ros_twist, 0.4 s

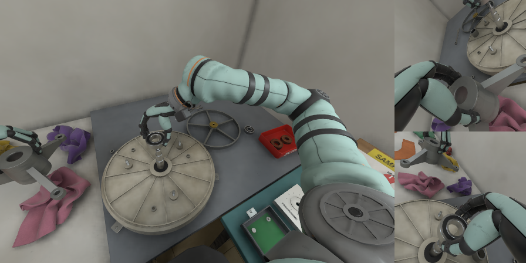R 424 -98 191, -17 24 -96, 82 57 -1, 45, tips 13 10 105, 20 67 105, 5 68 105. L 493 186 191, 0 0 -100, -50 87 0, 52, tips 13 -6 104, 21 -71 106, 5 -71 105. Base. Head -30 38. Camera 147 -42 499, 58 -39 -71, -49 -87 8

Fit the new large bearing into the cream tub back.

right_twist: {linear: {x: -0.002, y: -0.002, z: 0.002}, angular: {x: 0.00, y: 0.00, z: 0.00}}
right_gripper: {position: 0.030}
right_thumb: {thumb_x: 0.000, thumb_y: 0.000, thumb_z: 0.000}
right_index: {index_x: 0.000, index_y: 0.000, index_z: 0.000}
right_middle: {middle_x: 0.000, middle_y: 0.000, middle_z: 0.000}
left_twist: {linear: {x: 0.000, y: 0.000, z: 0.001}, angular: {x: 0.00, y: 0.00, z: 0.00}}
left_gripper: {position: 0.037}
left_thumb: {thumb_x: 0.000, thumb_y: 0.000, thumb_z: 0.000}
left_index: {index_x: 0.000, index_y: 0.000, index_z: 0.000}
left_middle: {middle_x: 0.000, middle_y: 0.000, middle_z: 0.000}
cmd_vel: {linear: {x: 0.000, y: 0.000}, angular: {z: 0.000}}
head: {pan: 0.00, tilt: 0.00}
